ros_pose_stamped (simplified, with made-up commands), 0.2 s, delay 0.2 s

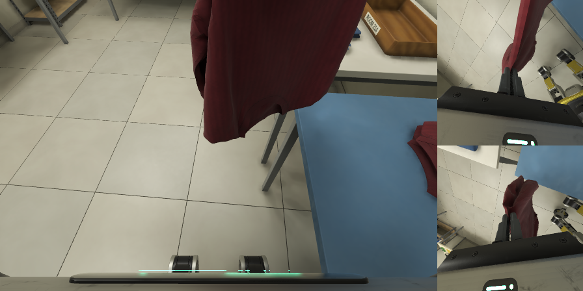R 529 -237 1212, 31 14 -94, -85 -39 -34, 5. L 427 -16 1210, 30 14 -94, -86 -38 -34, 3. Base. Head 0 56. Camera 113 0 1262, 56 0 -83, 0 -100 0
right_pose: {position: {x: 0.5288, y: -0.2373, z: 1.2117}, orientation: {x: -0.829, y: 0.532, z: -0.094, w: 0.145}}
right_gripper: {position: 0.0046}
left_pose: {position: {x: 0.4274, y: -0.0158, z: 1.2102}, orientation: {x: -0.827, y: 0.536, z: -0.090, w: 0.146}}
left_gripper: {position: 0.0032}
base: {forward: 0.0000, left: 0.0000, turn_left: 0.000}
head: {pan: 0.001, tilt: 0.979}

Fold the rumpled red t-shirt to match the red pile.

right_pose: {position: {x: 0.5271, y: -0.2373, z: 1.2129}, orientation: {x: -0.829, y: 0.532, z: -0.096, w: 0.146}}
right_gripper: {position: 0.0000}
left_pose: {position: {x: 0.4258, y: -0.0158, z: 1.2111}, orientation: {x: -0.827, y: 0.535, z: -0.091, w: 0.146}}
left_gripper: {position: 0.0000}
base: {forward: 0.0465, left: 0.0000, turn_left: 0.001}
